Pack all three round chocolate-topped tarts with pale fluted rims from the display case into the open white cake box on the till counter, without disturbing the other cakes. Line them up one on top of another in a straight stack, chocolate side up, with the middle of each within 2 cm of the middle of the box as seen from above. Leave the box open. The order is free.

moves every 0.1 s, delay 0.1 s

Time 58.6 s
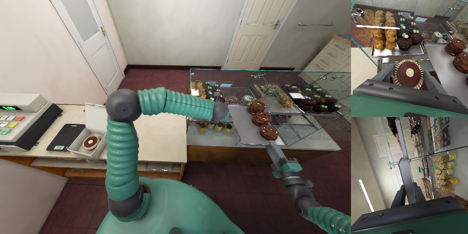C551 R623640319504512599500599488025e604564214 L556633358527579556593494464089e466557305 E525552

R498498512 L440498493495488504500
R498498513 L440497494495488503500
R499498512 L440497495496487503500
R499497512 L440497495496487503500
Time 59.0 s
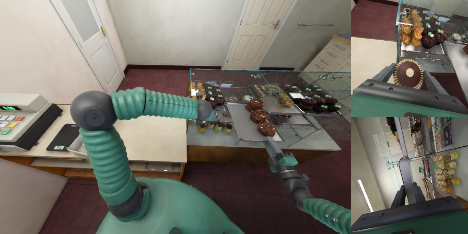C551 R623641325504512599500599488025e606566217 L532633356514583554598496480089e454550294 E525552

R499498512 L440496496497487502500
R498498513 L440496498497486502500e474497481
R498498513 L440496499497486502500
R498498513 L440496501498486501500
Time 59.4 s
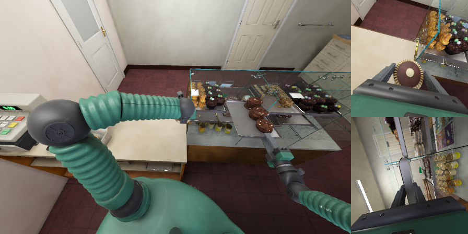C551 R624641332504512599500599488025e608568222 L505632355500586552600499502089e441547282 E525552

R498498513 L440496502499486501500
R499498512 L440495502499486501500
R499498512500500500500 L441495502499486500500
R499498512499500500500 L441495503499486500500e478506486
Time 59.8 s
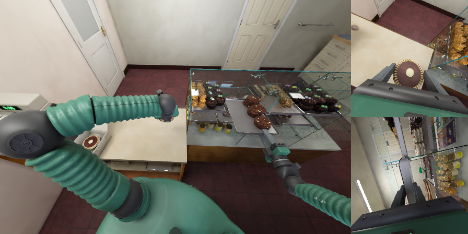C551 R624642338504512599500599488025e609570225 L481631356490586549598499521089e427550277 E525552

R498499512498500500500 L441495504500485501500
R499499511498500500500 L441495504500485501500
R499500511497500500500 L442495503500485500500
R499500512496500500500 L442494502501485501500
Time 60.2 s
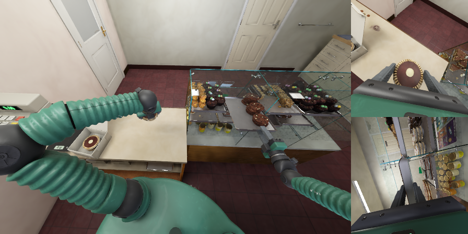C551 R624643343504514599500599486024e610571228 L461630358481587546592500539089e421552272 E525552

R499500512496500499500 L441494499501485501500e490503483
R499499512496500499500 L441495497501485501500e492502483
R499500511496500500500 L442495495501485502500e491504485
R500500511497500500500 L442494494501485502500e484511490
